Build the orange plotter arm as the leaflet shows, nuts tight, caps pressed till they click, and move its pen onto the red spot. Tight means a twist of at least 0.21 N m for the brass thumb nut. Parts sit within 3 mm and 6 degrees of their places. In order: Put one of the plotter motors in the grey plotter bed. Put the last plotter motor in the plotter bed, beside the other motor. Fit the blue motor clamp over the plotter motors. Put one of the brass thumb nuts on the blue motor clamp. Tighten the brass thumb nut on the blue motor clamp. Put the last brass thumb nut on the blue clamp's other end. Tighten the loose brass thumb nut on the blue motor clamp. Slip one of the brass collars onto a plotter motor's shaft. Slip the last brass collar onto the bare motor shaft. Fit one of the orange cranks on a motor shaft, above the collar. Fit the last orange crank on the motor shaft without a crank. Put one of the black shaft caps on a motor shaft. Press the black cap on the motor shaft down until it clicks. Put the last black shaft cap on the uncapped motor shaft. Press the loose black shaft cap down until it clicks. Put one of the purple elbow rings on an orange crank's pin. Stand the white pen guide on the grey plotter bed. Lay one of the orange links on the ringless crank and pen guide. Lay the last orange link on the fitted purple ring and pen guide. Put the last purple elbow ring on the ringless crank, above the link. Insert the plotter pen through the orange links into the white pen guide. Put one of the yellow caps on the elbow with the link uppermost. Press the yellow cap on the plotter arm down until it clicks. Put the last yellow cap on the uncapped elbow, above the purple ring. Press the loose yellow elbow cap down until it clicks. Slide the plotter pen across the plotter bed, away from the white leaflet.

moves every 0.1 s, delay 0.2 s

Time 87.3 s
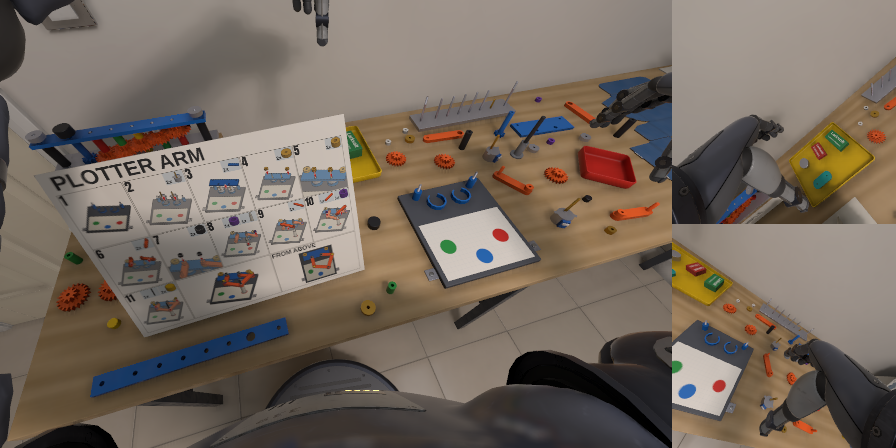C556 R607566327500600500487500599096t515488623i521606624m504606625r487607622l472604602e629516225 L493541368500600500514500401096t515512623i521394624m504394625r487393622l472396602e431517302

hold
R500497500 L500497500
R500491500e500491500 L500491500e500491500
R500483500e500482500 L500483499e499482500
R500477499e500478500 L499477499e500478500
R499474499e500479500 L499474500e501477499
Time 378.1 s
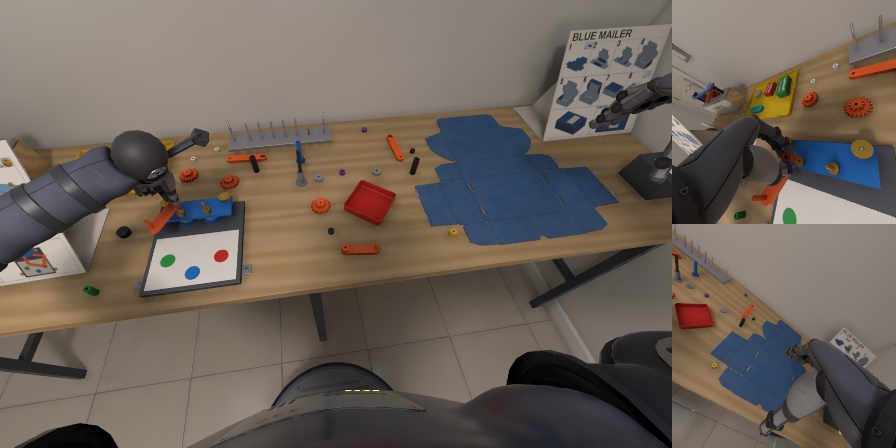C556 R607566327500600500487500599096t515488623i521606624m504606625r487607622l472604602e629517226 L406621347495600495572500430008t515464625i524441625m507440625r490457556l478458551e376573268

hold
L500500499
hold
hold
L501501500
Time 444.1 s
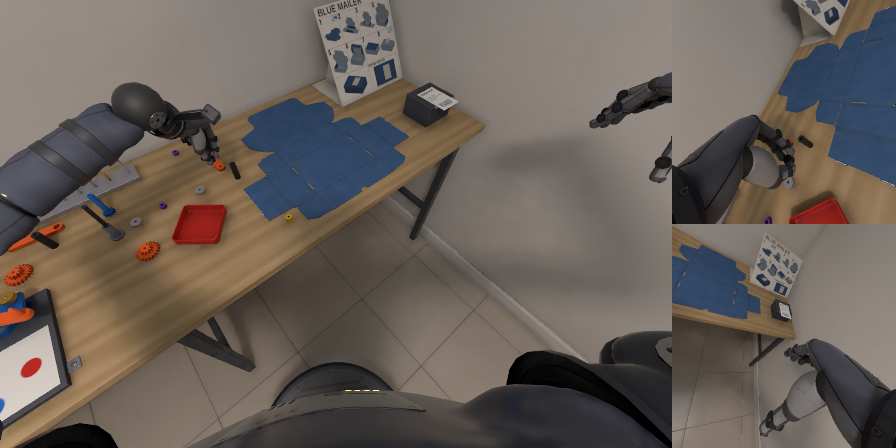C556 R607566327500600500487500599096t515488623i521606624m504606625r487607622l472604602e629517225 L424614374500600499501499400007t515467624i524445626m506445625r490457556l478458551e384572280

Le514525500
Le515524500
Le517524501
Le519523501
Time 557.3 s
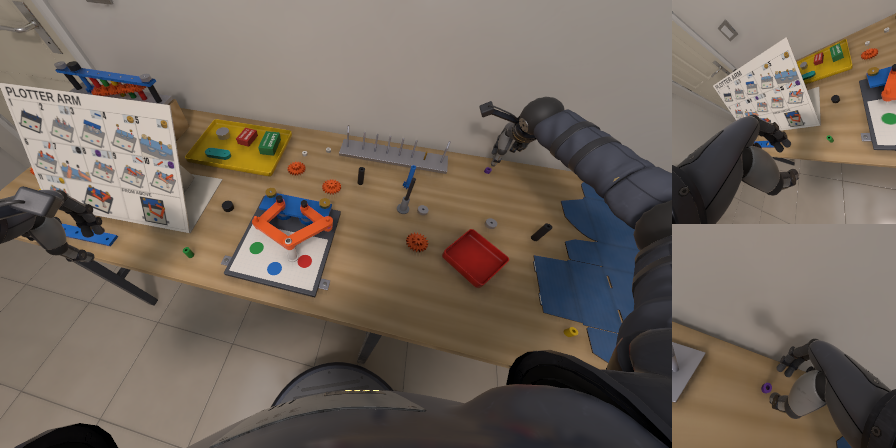C556 R614633395500600500549500587032t515523625i524570625m506570625r490540566l479540559e614575294 L402593302500600500531500405034t515478625i524429626m506428626r490459566l479461559e367581220

R500504500
R500509500
R500516500
R500521500
R500521500
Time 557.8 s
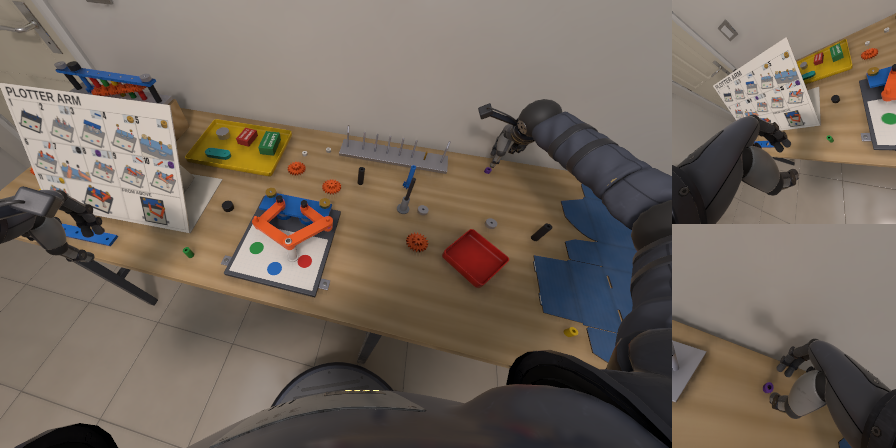C556 R614634395500600500549500587032t515523625i524570625m506570625r490540566l479540559e613576294 L401593302500600500531500405034t515478625i524429626m506428626r490459566l479461559e367581220

R500517500
R500511499
R500505500
R500503500
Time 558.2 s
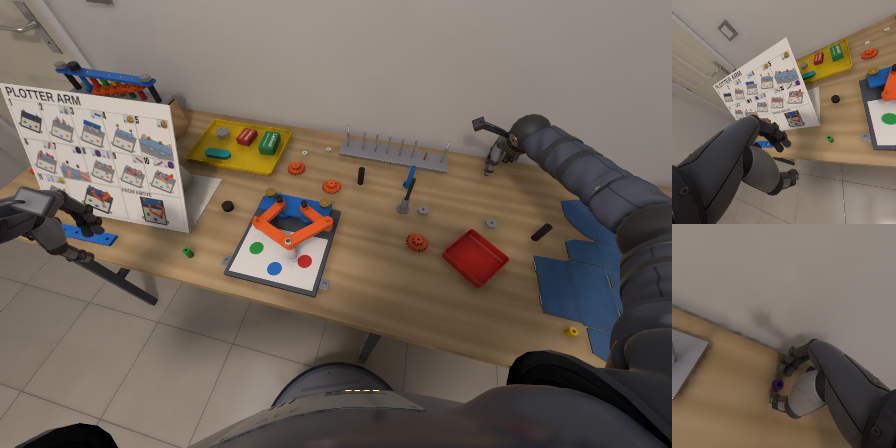C556 R614643395500600500549500587032t515523625i524570625m506570625r490540566l479540559e611579295 L401593302500600500531500405034t515478624i524429626m506428626r490459566l479461559e367581220

hold
R500503500
hold
Rt500505500i500496500m500497500
R500502500i500495500m500496500
R500501500t500506500m500496500
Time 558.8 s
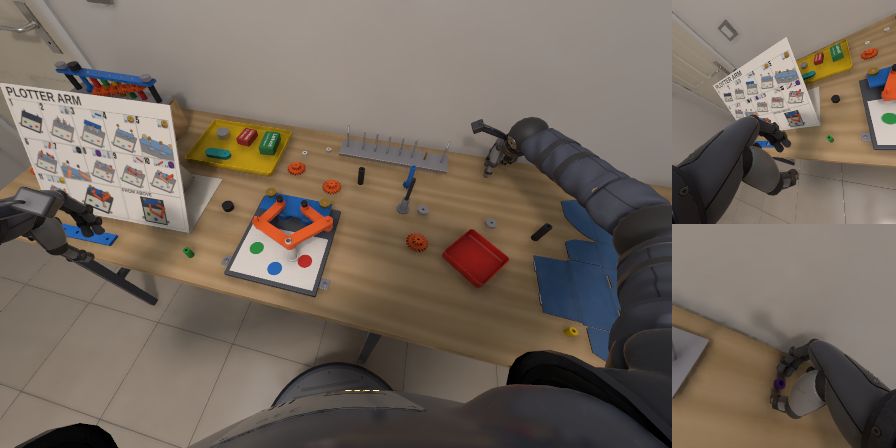C556 R614644396500600500549500587032t515523625i524570625m506570625r490540566l479540559e611580295 L402593302500600500531500405034t515478625i524429626m506428626r490459566l479461559e367581220

Rt500507499i500495500m500496500
Rt500506499i500495500m500496500
Rt500506499i500495500m500496500
Rt500504500i500495500m500496500
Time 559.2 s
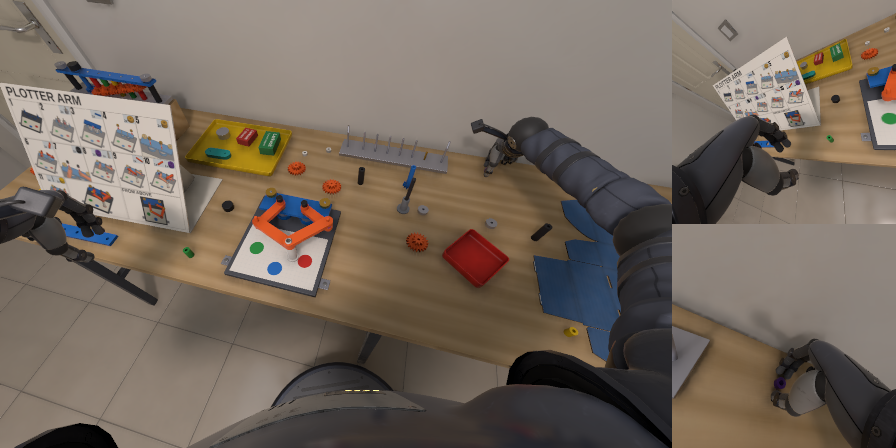C556 R613644395500600500549500587024t515527625i524565625m506565625r490540566l479540559e611579295 L402593302500600500531500405034t515478625i524429626m506428626r490459566l479461559e367581220

R500500500t500503500i500495500m500496500
Rt500503500i500494500m500496500
Rt500499500m501500500
R500500500t501505499i499498499m500499499r500500499
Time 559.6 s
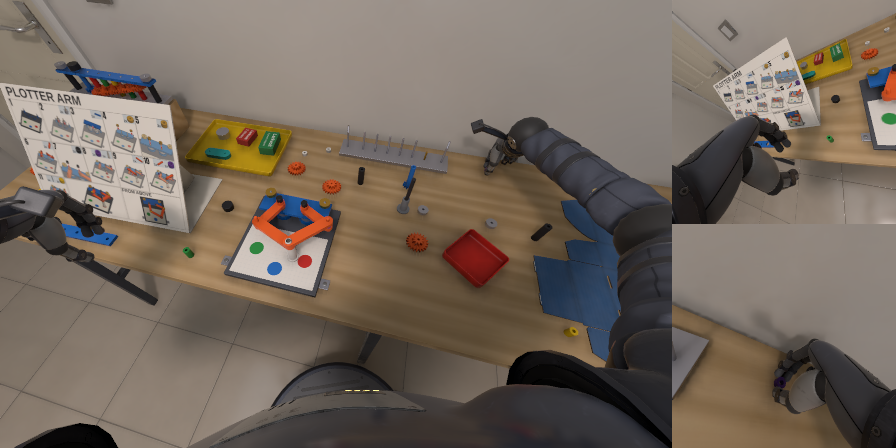C556 R614644395500600500549500587013t515532624i524559626m506561625r490540566l479540559e611579295 L401593302500600500531500405034t515478625i524429626m506428626r490459566l479461559e367581220

R499499500t501511497i498496498m500496498r500500497l500500498
R497493499500499500500i499497498
R493485497500497500500t501510497i499495498r500500497l501500497
R483473494500493500500m500495498r500500497e512487493
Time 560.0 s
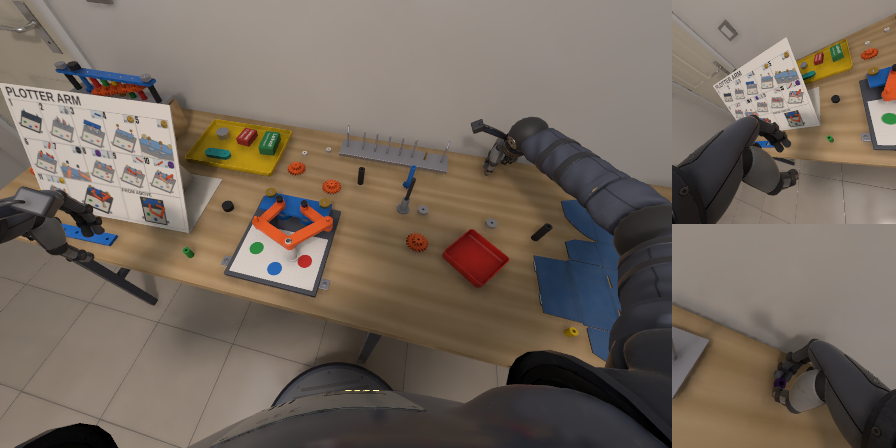C556 R613644395500600500549500587011t515533624i524558626m506560625r490540565l479540559e611579295 L401593302500600500531500405034t515478625i524429626m506428626r490459566l479461559e367581220

R474463490500489500500l501501498e515484492
R467458488499486500500t501510497r500500497l500500498e514483491
R463456487499484500500t501511497i499494499m499494498l500500498
R461459486499483500500t501512496i499494498m499493497r500501497l500500498
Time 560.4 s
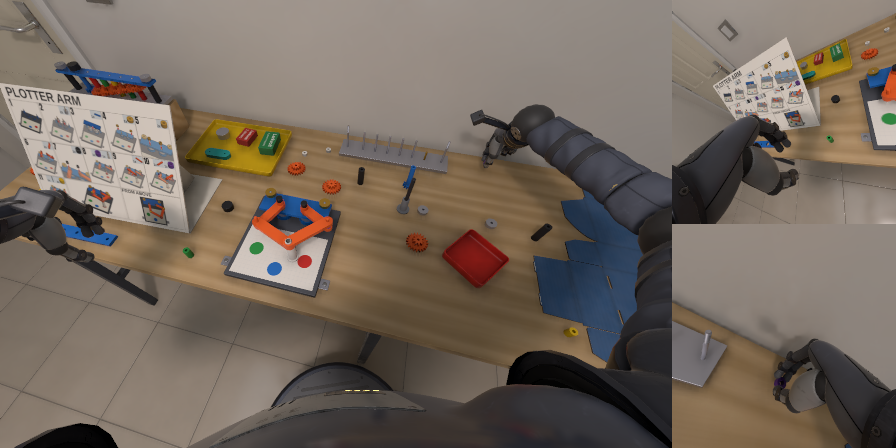C556 R606633393500600500540500592010t515534624i524557625m507560625r490540561l479540555e616575292 L401593302500600500531500405034t515478625i524429626m506428626r490459566l479461559e367581220

R459463485500482501500t501513496i499493498r500501497l500501498
R454474483500480501500t501513496m500491497l500501498
R449484482499479500500r500501498
R445493481499477500500l500501499
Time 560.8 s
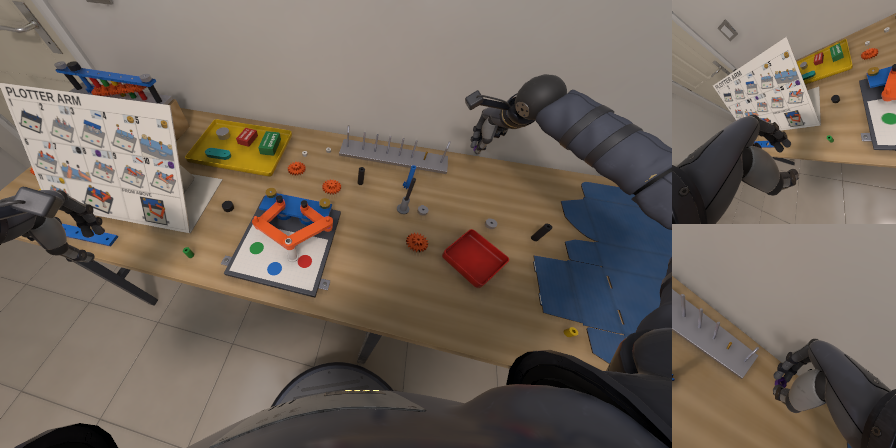C556 R591617387501600500519500598008t515535624i524555625m506560625r490541559l479540553e620569289 L401593302500600500531500405034t515478625i524429626m506428626r490459566l479461559e367581220

R444499481499476501500
R443501480499476501500i498496498m500491496r499501499e493501509
R443500479500476501500t500511497i499497499m500492496e491501511
R444499480500476501500t500509497i499498499
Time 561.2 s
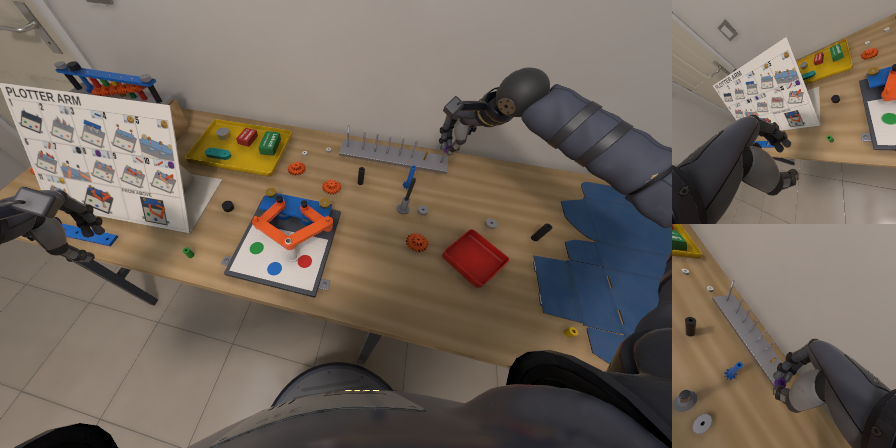C556 R565611378501600500481500598008t515535624i524555625m506560626r490542556l478542551e619570290 L402593302500600500531500405034t515478625i524429626m506428626r490459566l479461559e367581220

R443500480500476500500m499493497r500501500
R444500480500476500500
R444500480499476501500i500499500
R444500480500477501500
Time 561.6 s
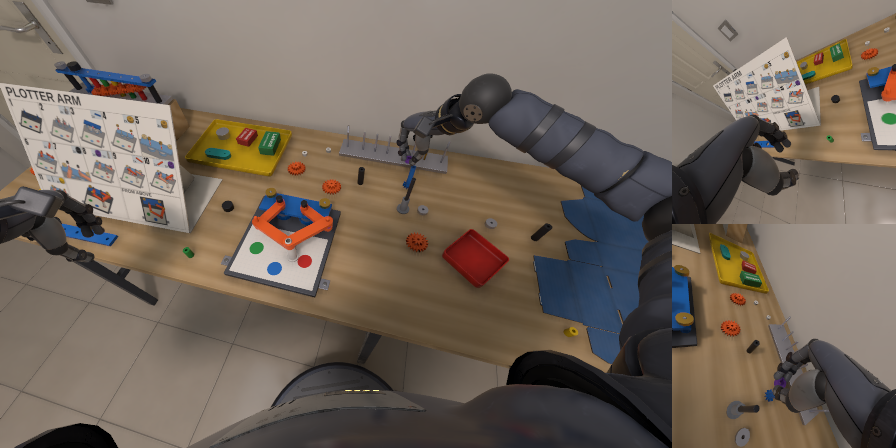C556 R540611369501600500446500584008t515534624i524555625m507560625r490543556l478542551e613571296 L401593302500600500531500405034t515478625i524429626m506428626r490459566l479461559e367581220

R444500480500477500500
R444500480500476500500t500508498i499497499
R444500480500476501500e465504521
R444500480500476501500e461501521
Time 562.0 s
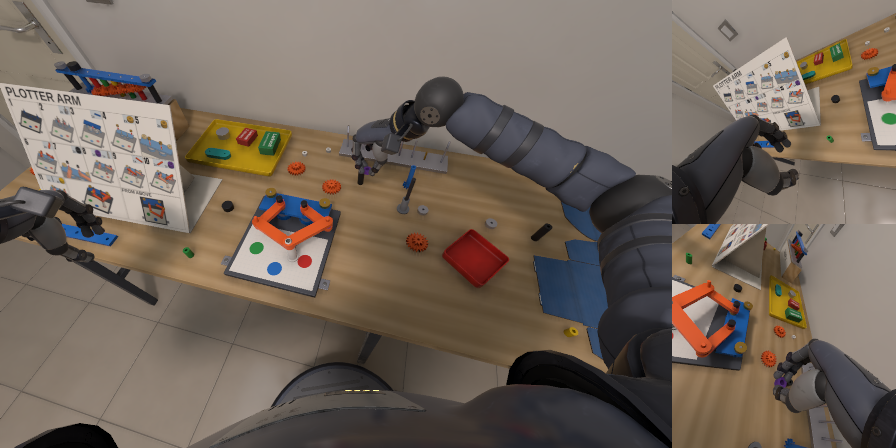C556 R518611361500600500422500563009t515535624i524556625m506560626r490543556l478542551e601575305 L401593302500600500531500405034t515478625i524429626m506428626r490459566l479461559e367581220

R444499480500476500500t500510497
R443499480500477500500
R443500480500477501500t500511496i499496498m500492496
R444500480500477501500t500512496m500491496
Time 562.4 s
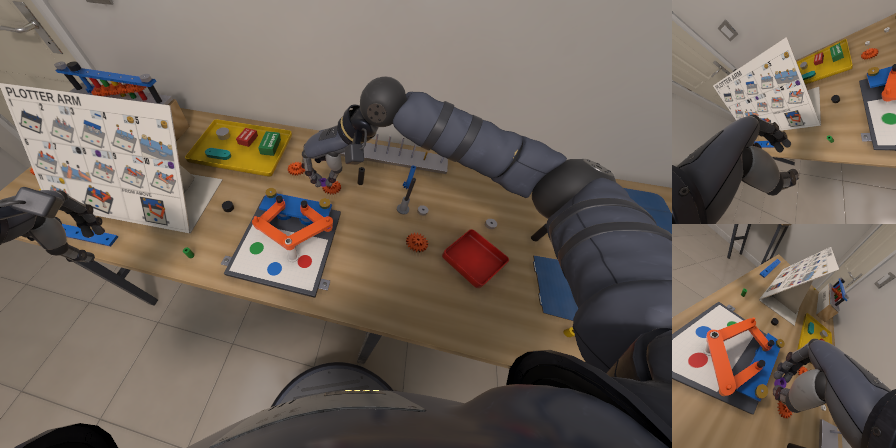C556 R489611351501600500403501525009t515534624i524556625m506560626r490543556l478542551e584577314 L401593302500600500531500405034t515478625i524429626m506428626r490459566l479461559e367581220

R446500481500477500500t500513496
R454502483500480500500i499496499
R464504487500485501500
R480505492500491501500
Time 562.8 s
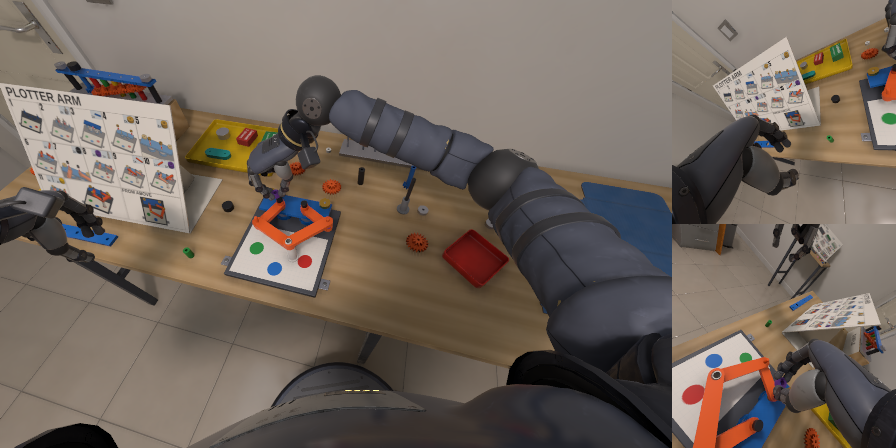C556 R467611343500600500400500494008t515535624i524555625m506560625r490543556l478542551e560577320 L402593302500600500531500405034t515478625i524429626m506428626r490459566l479461559e367581220

R492504497
Rt500511497i499497499
R500500500500500500500t500508498i499498500m500493497
hold
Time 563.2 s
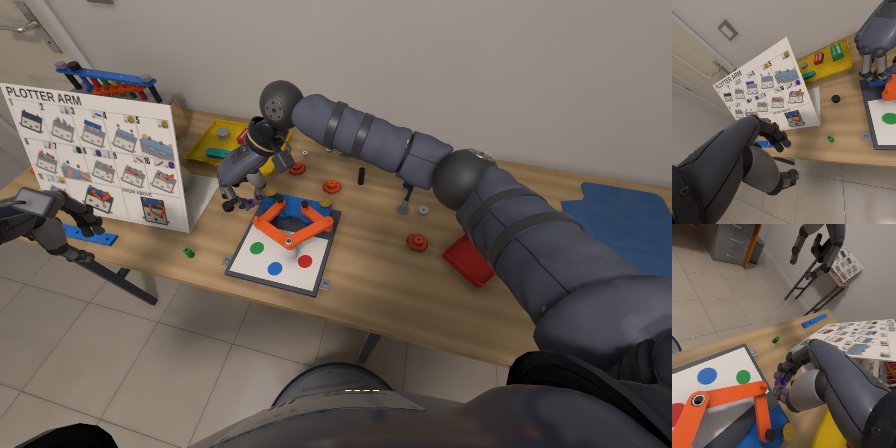C556 R454613339500600500403500474008t514535624i524555625m506560625r490543556l478542551e549577320 L402593302500600500531500405034t515478625i524429626m506428626r490459566l479461559e368581220

Rt500509497
Ri500498499
R501500500
hold
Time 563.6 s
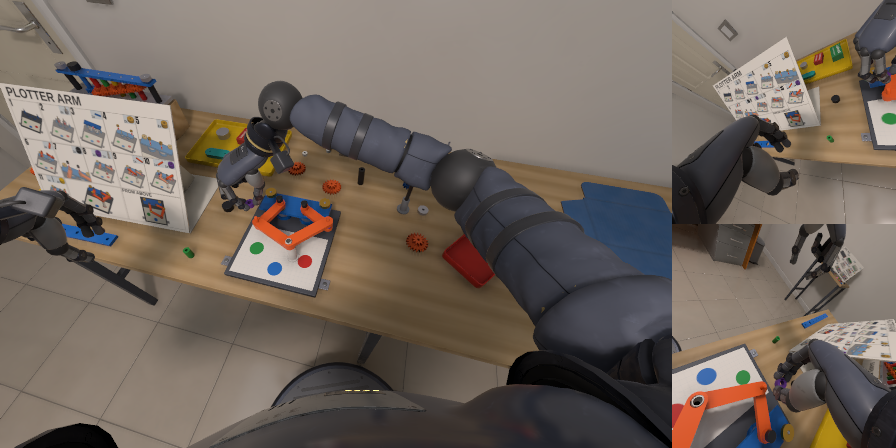C556 R454613339500600500403500474009t514534624i523555626m506560625r490543556l478542551e549577320 L402593302500600500531500405034t515478625i524429626m506428626r490459566l479461559e367581220

hold
R501503498
R503506496
R503509495
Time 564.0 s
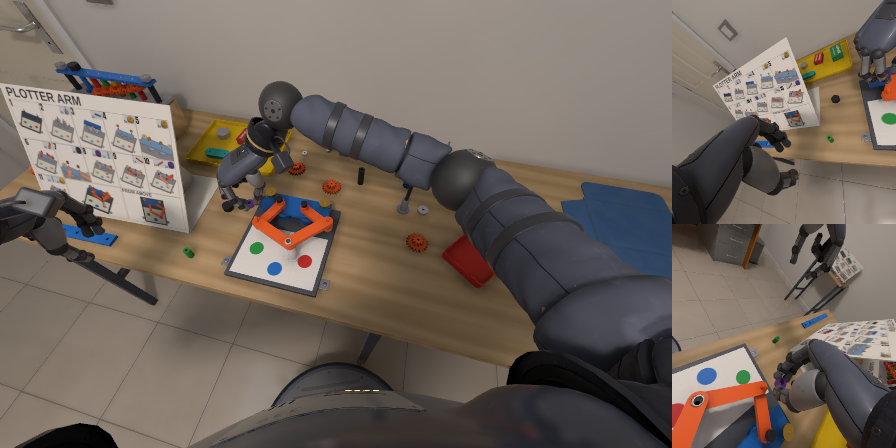C556 R454613339500600500403500474009t514534624i524555625m506560625r490543556l478542551e549577320 L401593302500600500531500405034t515478625i524429626m506428626r490459566l479461559e367581220

R503511496
R502512497e503504499
R500512499e502503499
R500509500
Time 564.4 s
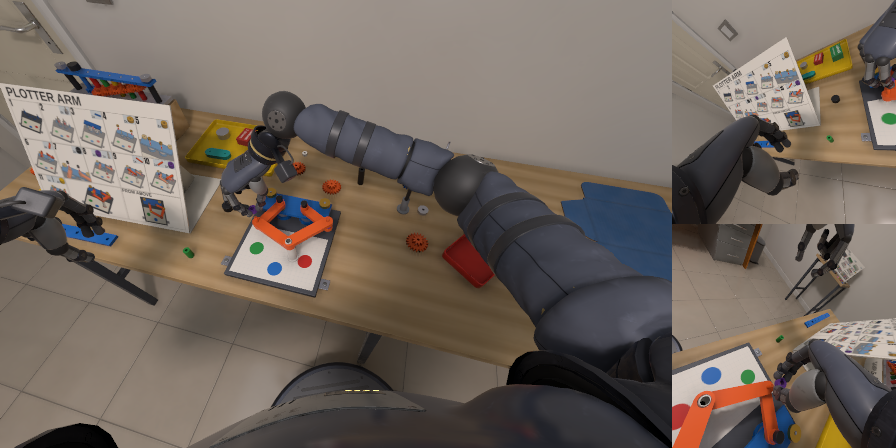C556 R455617337500600500403500474009t514534624i524555625m506560625r490543556l478542551e551580319 L401593302500600500531500405034t515478625i524429626m506428626r490459566l479461559e367581220

R500506500
R500504500
R500503499
hold
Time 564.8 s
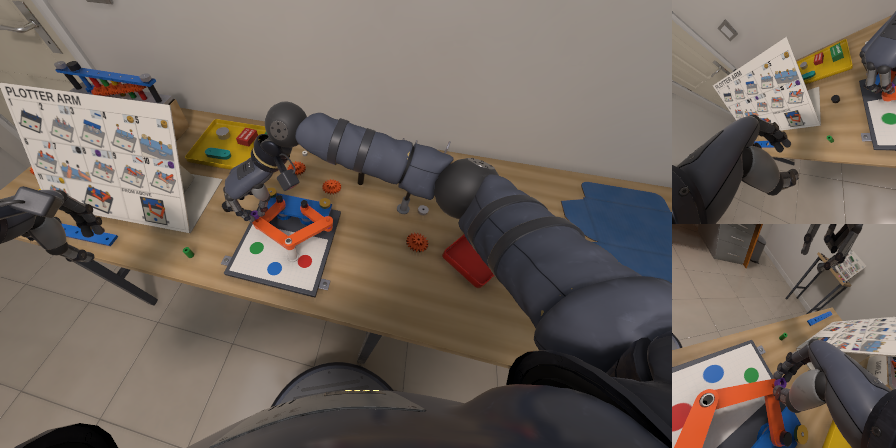C556 R455621337500600500403500474009t514534624i524555625m506560625r490543556l478542551e551581318 L402593302500600500531500405034t515478625i524429626m506428626r490459566l479461559e367581220

hold
R501500501
hold
R501501501
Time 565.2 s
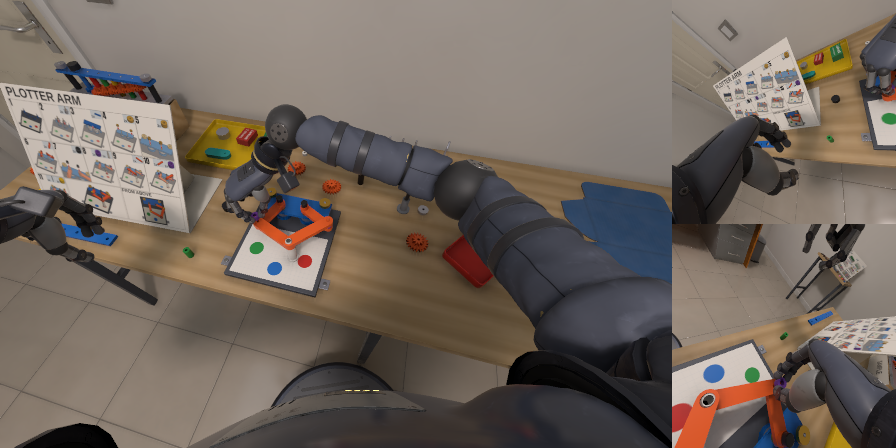C556 R455622336500600500403500474009t514534624i524555625m506560625r490543556l478542551e551581318 L402593302500600500531500405034t515478625i524429626m506428626r490459566l479461559e367581220

R500501500
hold
R499501499m500492496
hold
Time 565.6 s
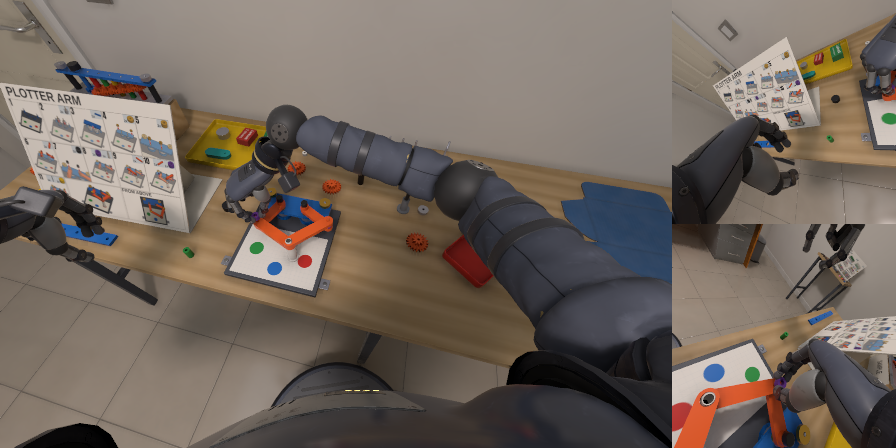C556 R455622337500600500403500474009t514534624i524556625m506560625r490543556l478542551e551581318 L402593302500600500531500405034t515478625i524429626m506428626r490459566l479461559e367581220

R501500500
R501500501
R500501500
R500501500
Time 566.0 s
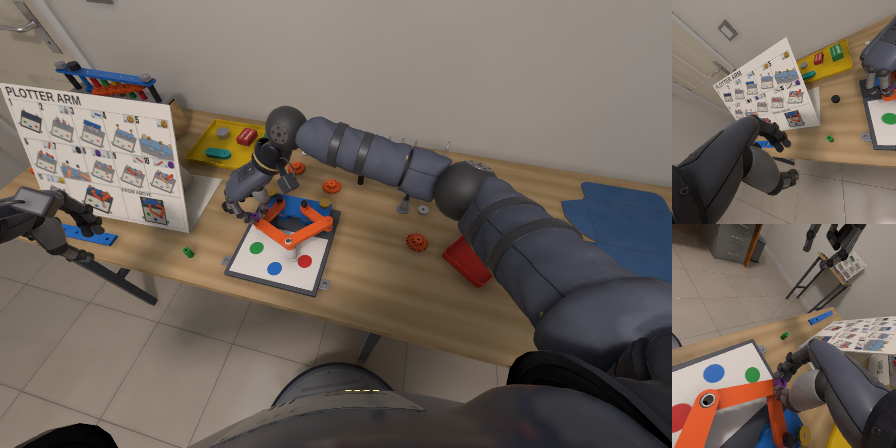C556 R455622337500600500403500474009t514534624i524555625m507560625r490543556l478542551e551582318 L402593302500600500531500405034t515478625i524429626m506428626r490459566l479461559e367581220

hold
hold
R501502500
R501504500
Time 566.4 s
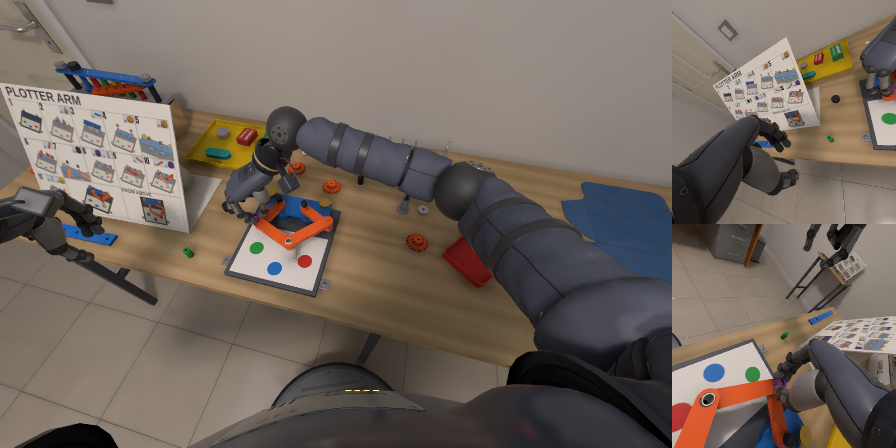C556 R455623337500600500403500474009t514534624i524555625m507560625r490543556l478542551e551582318 L402593302500600500531500405034t515478625i524429626m506428626r490459566l479461559e367581220

R500506500
R500506500
R500504500
R500502500
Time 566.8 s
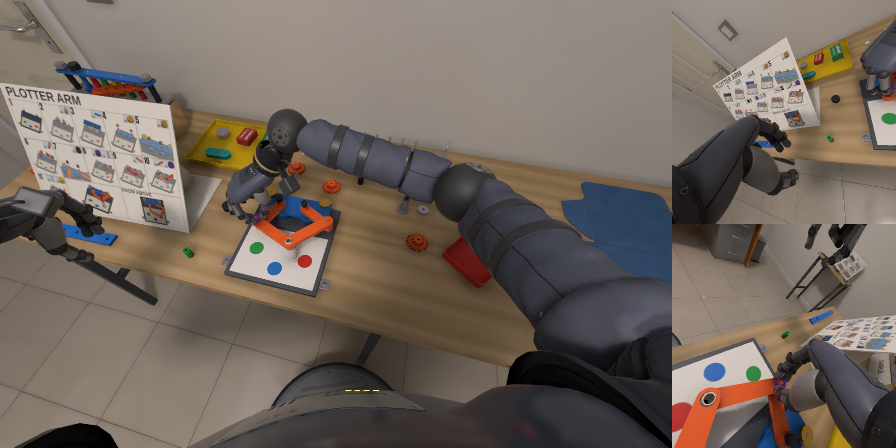C556 R455624337500600500403500474009t514534624i524555625m507560625r490543556l478542551e551583318 L402593302500600500531500405034t515478625i524429626m506428626r490459566l479461559e367581220

R500501500
hold
hold
Rt500505499i500499500m499496499
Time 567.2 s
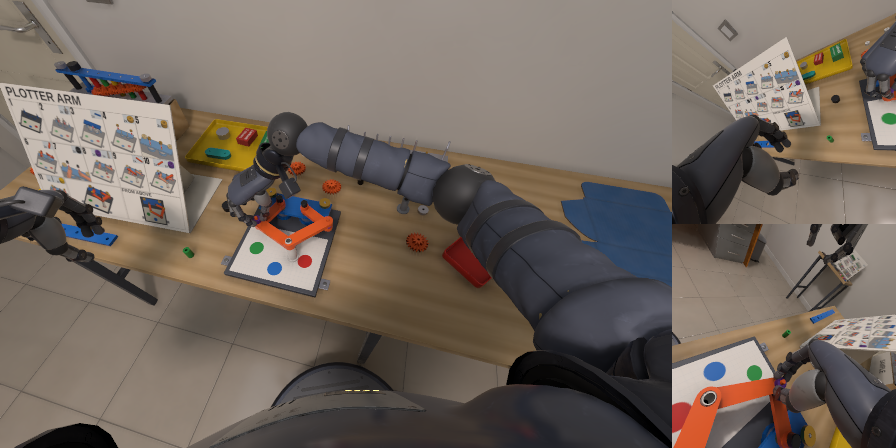C556 R455625337500600500403500474009t514534624i524555625m507560625r490543556l478542551e551583318 L402593302500600500531500405034t515478624i524429626m506428626r490459566l479461559e367581220

Rt500499500i500499500m500499500
Rt500498500i500502500m500501500
Rt500497500i500503500m501503500
Rt500497500i500505500m500504500
Rt500493500i501512500m500508500r500499502l500499501
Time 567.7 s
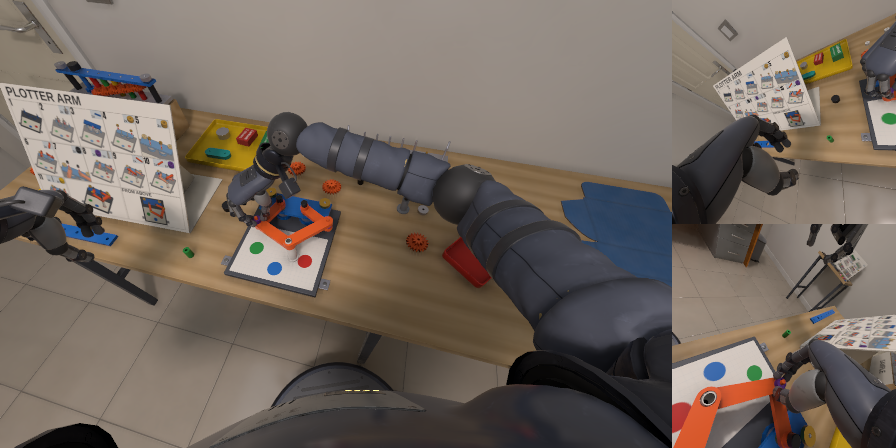C556 R455625337500600500403500474010t514533624i524556626m506561626r490543556l478542551e551583318 L402593302500600500531500405034t515478625i524429626m506428626r490459566l479461559e367581220

Ri500510500m500505500r500500504l500500503
Ri499507500m500503500r500498506l500499504
Rt501499500r500499503l501497504
Rr500500502l501498504
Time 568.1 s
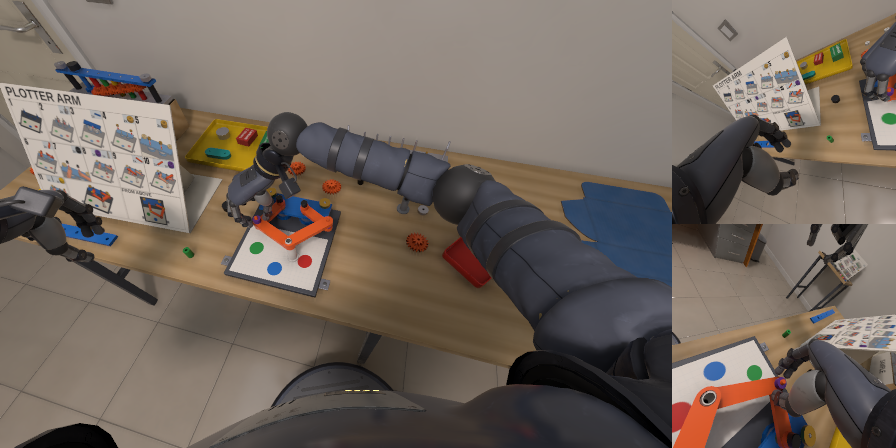C556 R455625337500600500403500474026t514527624i525566625m507568626r490542558l478541552e551583317 L402593302500600500531500405034t515478625i524429626m506428626r490459566l479461559e367581220

R501499500r500500502l501499504
R501496500
R500490500r500500502
R500484500r500500502
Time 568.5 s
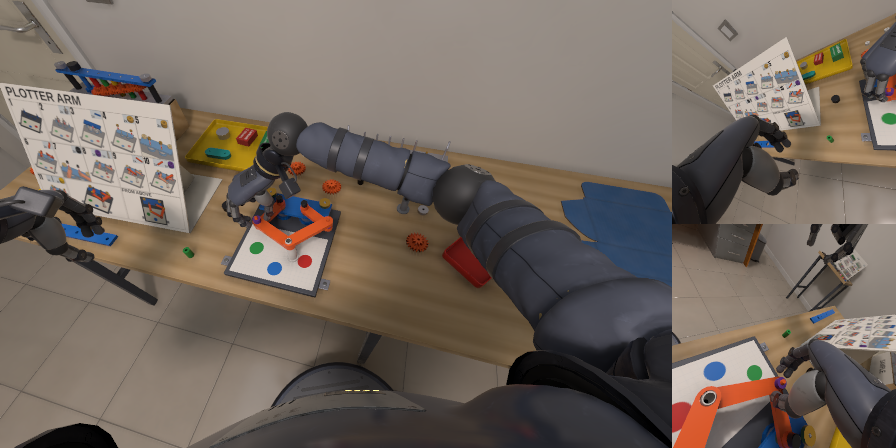C556 R455625337500600500403500474028t515525624i524568625m507568626r490542562l479539558e551583318 L402593302500600500531500405034t515478625i524429626m506428626r490459566l479461559e367581220

R500482500
R500485500r500499501
R500491499r500499501
R500496500
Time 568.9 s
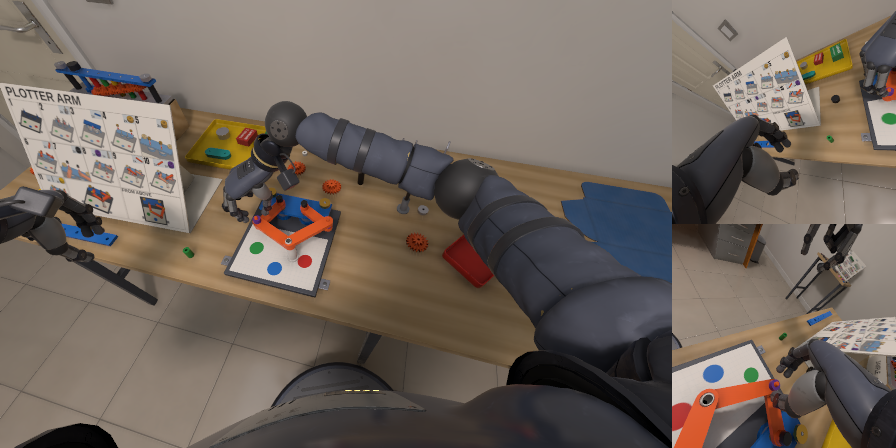C556 R455619337500600500403500474028t515525624i524568625m507568626r490541565l479539559e551580319 L402593302500600500531500405034t515478625i524429626m506428626r490459566l479461559e367581220

hold
hold
hold
hold
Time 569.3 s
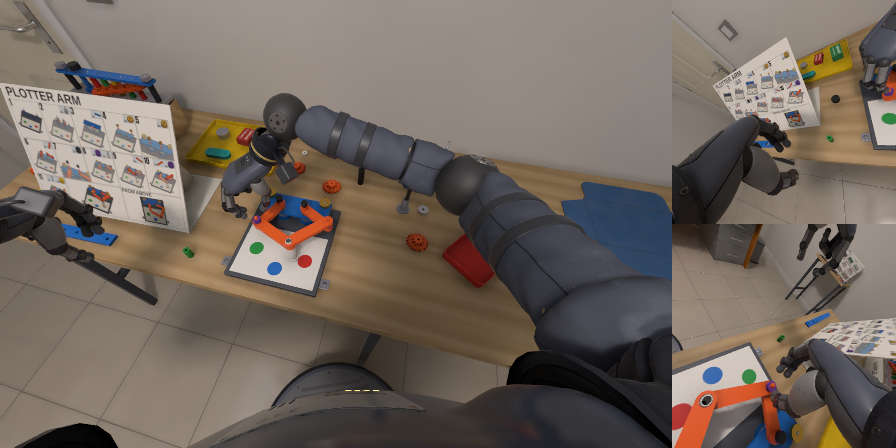C556 R455617337500600500403500474028t515525624i524568625m507568626r490540566l479539559e551579319 L402593302500600500531500405034t515478625i524429626m506428626r490459566l479461559e367581220

R505497501500501500500
R513494503500503500500
R527493506500506500500
R539493509500509500500e540497499
R548494511500512500500
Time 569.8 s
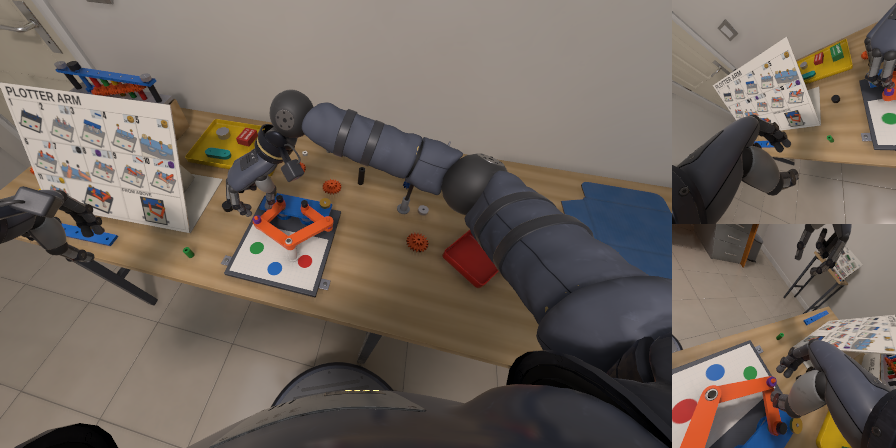C556 R459615338500600500403500478028t515526624i524568625m507568626r490540566l479539559e554579319 L402593302500600500531500405034t515478625i524429626m506428626r490459566l479461559e367581220

R552494512500513500500
R553495513500513500500
R552496513499513500500
R552495513499513500500
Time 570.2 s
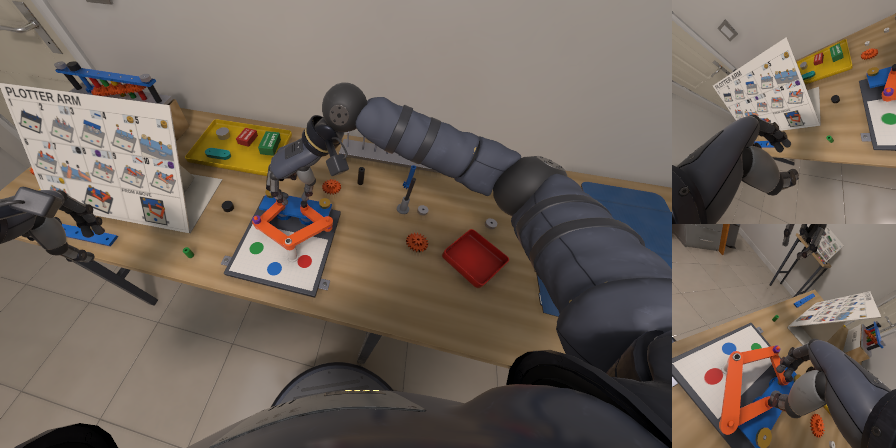C556 R480613343500600501400500496028t515526624i524568625m507568626r490540566l479539559e574579317 L401593302500600500531500405034t515478625i524429626m506428626r490459566l479461559e367581220

R553495513500512499500
R553496512500512499500e540490481
R552495512500513500500e538489479
R552495513500513500500e535490477
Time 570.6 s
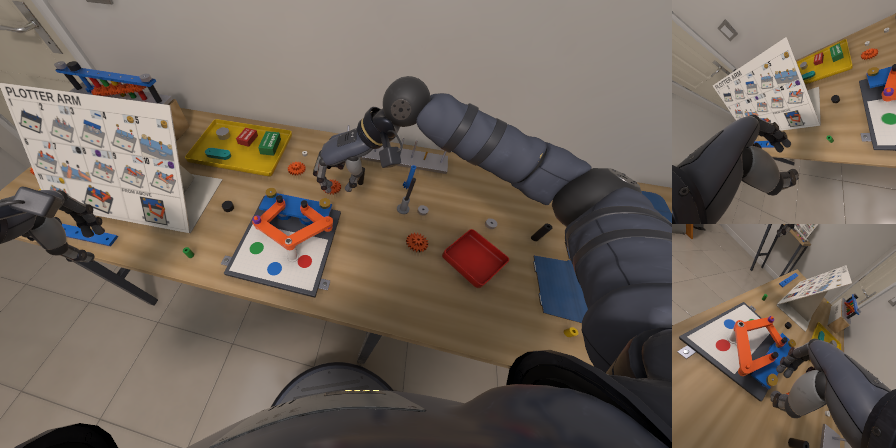C556 R504610349500600501401500516028t515526624i524568625m507568626r490540566l479539559e594577310 L401593302500600500531500405034t515478625i524429626m506428626r490459566l479461559e367581220

R553496513499513500500e531490477
R553496513499513500500
R550496512500512499500
R542498510500510499500
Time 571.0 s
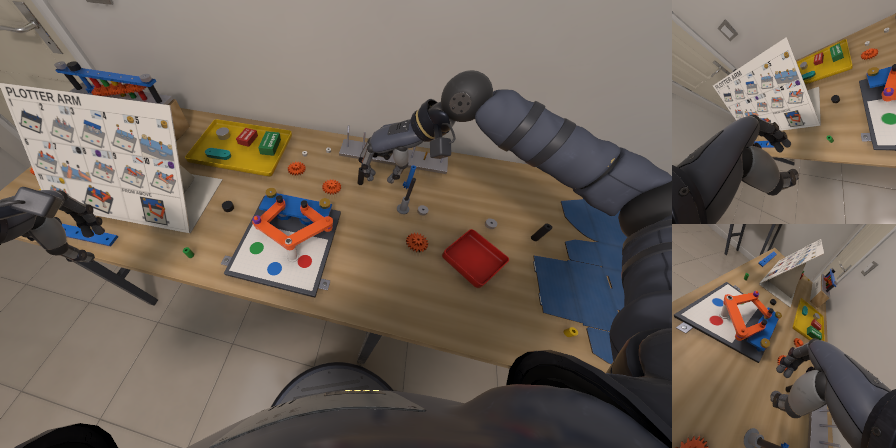C556 R528609354500600500406500535028t515526624i524568625m507568626r490540566l479539559e610573299 L401593302500600500531500405034t515478625i524429626m506428626r490459566l479461559e367581220

R532500508500508500500
R518502505500505500500
R507504502
R502503501
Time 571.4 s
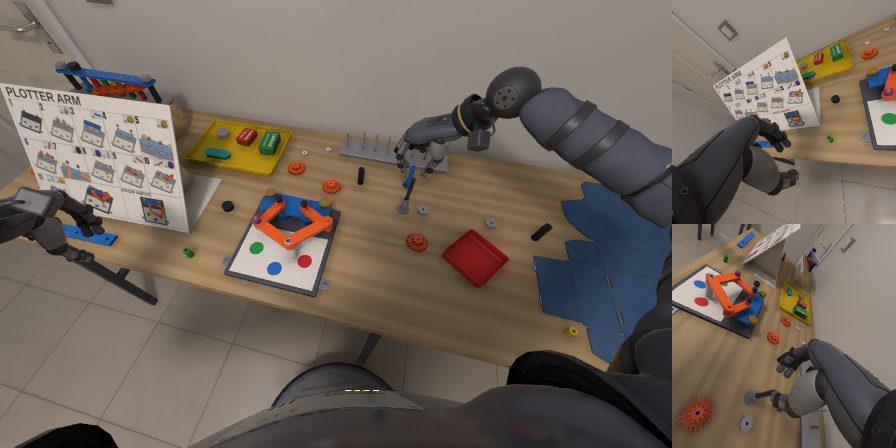C556 R543608358500600500412500548028t515526624i524568625m507568626r490540566l479539559e619569291 L401593302500600500531500405034t515478625i524429626m506428626r490459566l479461559e367581220

hold
hold
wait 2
R500504500
R500508501
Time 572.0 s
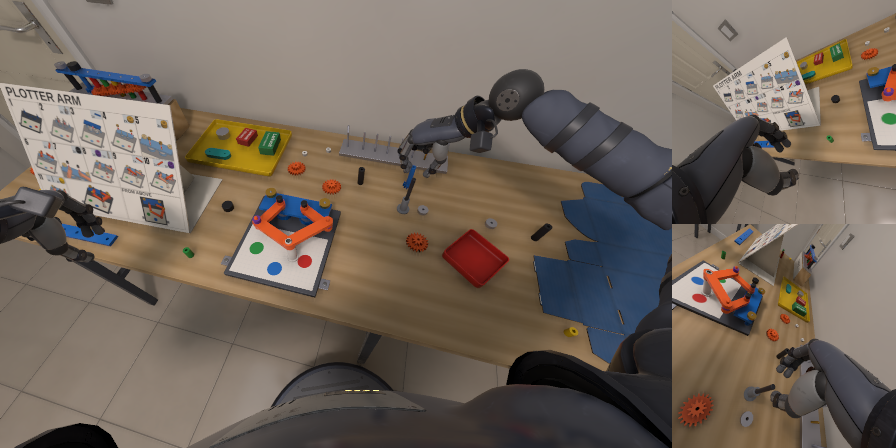C556 R546609359500600500413500549028t515526624i524568625m507568626r490540566l479539559e619569290 L401593302500600500531500405034t515478625i524429626m506428626r490459566l479461559e367581220

R501515502
R501519502
R500519500
R500516500
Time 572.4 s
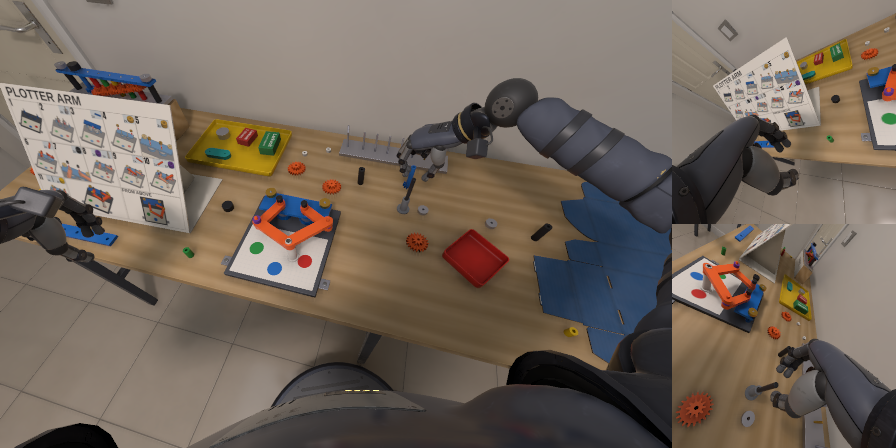C556 R546612359500600500413500549028t515526624i524568625m507568626r490540566l479539559e619571289 L401593302500600500531500405034t515478625i524429626m506428626r490459566l479461559e367581220

R500510500
R500505500
hold
hold
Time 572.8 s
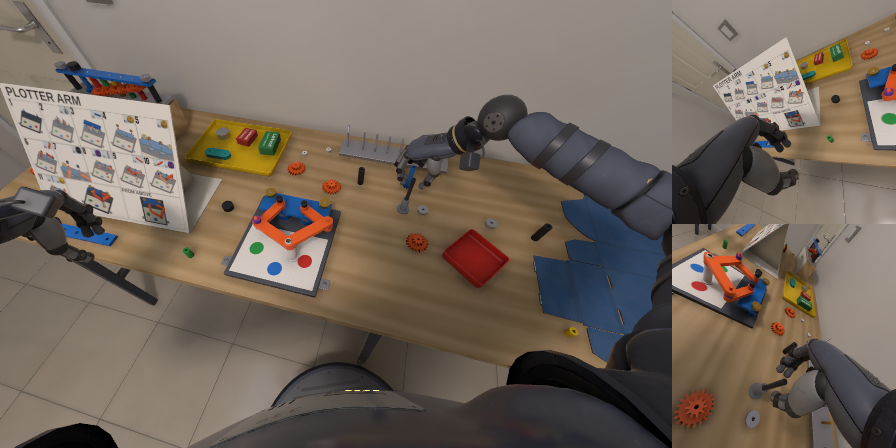C556 R546620359500600500413500549028t515526624i524568625m507568626r490540566l479539559e619573289 L401593302500600500531500405034t515478625i524429626m506428626r490459566l479461559e367581220

hold
Rt500505500i500495500m499494500
hold
Ri500494500m500494500
Rt500504500i500494500m500494500
Ri500494500m500494500
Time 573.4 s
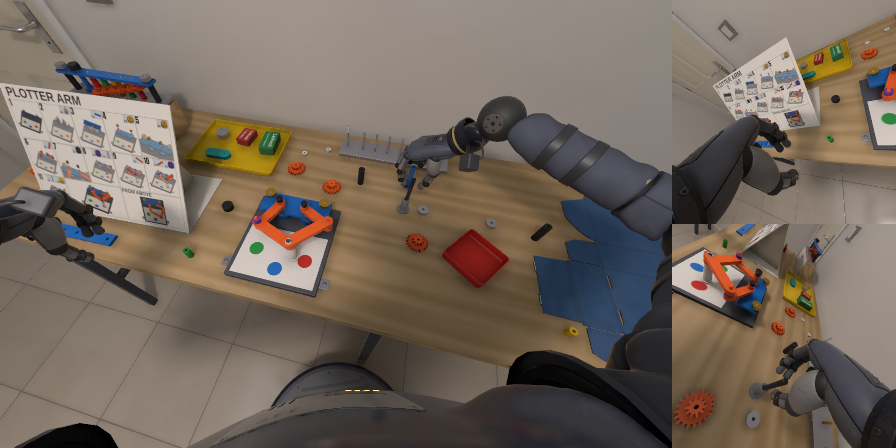C556 R546620359500600500413500549021t515529624i524565626m506564626r490540566l479539559e619573289 L401593302500600500531500405034t515478625i524429626m506428626r490459566l479461559e367581220

Rt500504500i500494500m500494500
Rt500504500i500494499m500494499
Rt500504500i500494499m500494499
Rt500504500i500495500m500495500
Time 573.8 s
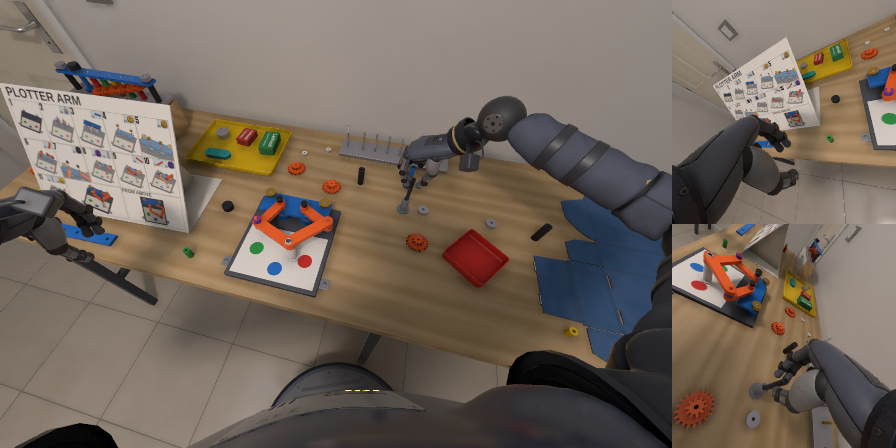C556 R546620359500600500413500549010t515533624i524558626m506557626r490540566l479539559e619573289 L401593302500600500531500405034t515478625i524429626m506428626r490459566l479461559e367581220

Rt500501500i500499500m500500499
Rt500506498i499499499m500499499r500500499l500500499
Rt501509497i499498498m500498498r500500497l500500497
Rl501500497
